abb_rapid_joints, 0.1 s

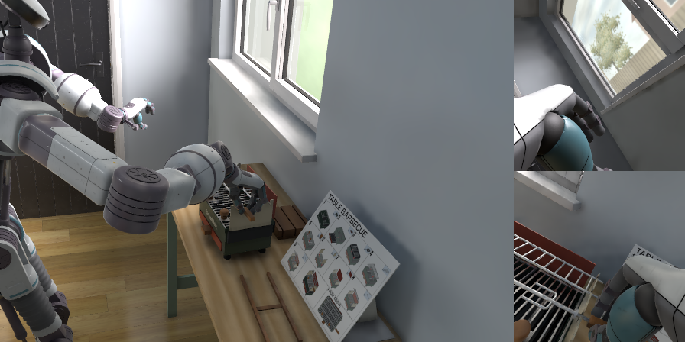R joints 84 66 -92 119 41 -53 71, 647 -258 222, 9 12 -99, 100 1 9, 10, tips 21 42 152, 29 72 155, 5 72 154. L joints 4 84 -33 124 -23 -86 116, 525 605 222, 50 53 -69, -48 -50 -73, 52, tips 21 -22 153, 30 -94 155, 6 -94 155. Torso joints 560. Base. Camera 43 -1601 1053, 38 82 -43, 92 -39 7
T_ROB_R: MoveAbsJ [84.4,66.3,-91.8,118.8,40.8,-53.1,70.8], vmax, fine, tool0;
T_ROB_R: g_MoveTo 10.0;
T_ROB_R: Set_thumb [21.1,41.7,152.4];
T_ROB_R: Set_index [28.5,71.9,154.9];
T_ROB_R: Set_middle [5.5,72.4,153.9];
T_ROB_L: MoveAbsJ [4.5,84.0,-33.0,124.2,-23.0,-86.1,115.7], vmax, fine, tool0;
T_ROB_L: g_MoveTo 52.1;
T_ROB_L: Set_thumb [21.3,-21.6,153.2];
T_ROB_L: Set_index [30.2,-94.1,154.9];
T_ROB_L: Set_middle [5.9,-94.0,154.7];
Set_torso [560.1];
Set_base [0.0,0.0,0.0];

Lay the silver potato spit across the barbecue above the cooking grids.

T_ROB_R: MoveAbsJ [83.8,66.1,-91.9,118.6,40.0,-52.9,71.2], vmax, fine, tool0;
T_ROB_R: g_MoveTo 0.0;
T_ROB_R: Set_thumb [24.5,67.2,142.9];
T_ROB_R: Set_index [28.9,53.4,147.4];
T_ROB_R: Set_middle [6.0,65.4,151.3];
T_ROB_L: g_MoveTo 51.8;
T_ROB_L: Set_thumb [21.7,-21.3,153.2];
T_ROB_L: Set_index [30.1,-93.7,154.9];
T_ROB_L: Set_middle [5.9,-94.0,154.8];
Set_base [0.2,0.0,0.0];
